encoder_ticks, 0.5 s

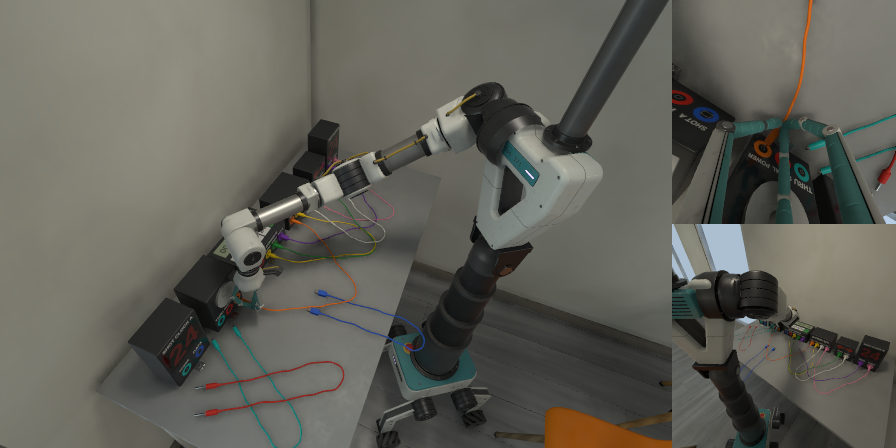R joints 50 14 -42 52 -146 86 141, 664 -116 37, 7 -5 -100, 48 87 -1, 0, tips 0 -10 199, 2 2 200, -4 3 196. Torso joints 480. Base. Camera 576 498 1029, -18 -66 -73, -98 22 4
2620,2204,1566,2641,391,3030,3652,0,0,-10,199,2,2,200,-4,3,196,480,0,0,2048

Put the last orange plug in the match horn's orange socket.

2635,2196,1571,2601,390,3015,3631,30,0,13,189,-27,-15,183,18,-11,185,480,0,0,2048
